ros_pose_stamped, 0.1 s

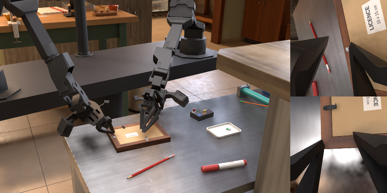R 384 -169 749, 2 58 -81, 100 -3 0, 40. L 479 -89 776, 43 -61 -67, -43 51 -75, 29. Camera 1207 -561 1257, -77 50 -40, 55 84 0
right_pose: {position: {x: 0.3838, y: -0.1688, z: 0.7492}, orientation: {x: -0.683, y: -0.664, z: -0.218, w: 0.212}}
right_gripper: {position: 0.0404}
left_pose: {position: {x: 0.4793, y: -0.0892, z: 0.7757}, orientation: {x: -0.300, y: 0.862, z: -0.394, w: 0.111}}
left_gripper: {position: 0.0292}

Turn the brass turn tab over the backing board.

right_pose: {position: {x: 0.3838, y: -0.1688, z: 0.7494}, orientation: {x: -0.683, y: -0.664, z: -0.218, w: 0.212}}
right_gripper: {position: 0.0402}
left_pose: {position: {x: 0.4726, y: -0.0836, z: 0.7845}, orientation: {x: -0.345, y: 0.836, z: -0.418, w: 0.090}}
